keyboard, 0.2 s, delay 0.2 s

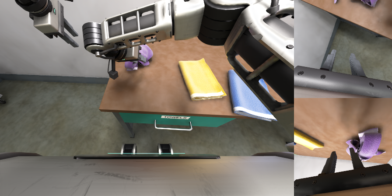R -34 285 380, 48 70 53, -88 34 35, 36. L -292 207 410, 2 91 42, 13 41 -90, 38. Base. Head 0 58. Camera 1179, 0 85 53, 100 0 0

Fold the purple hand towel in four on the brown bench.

R> a2 f13 w7
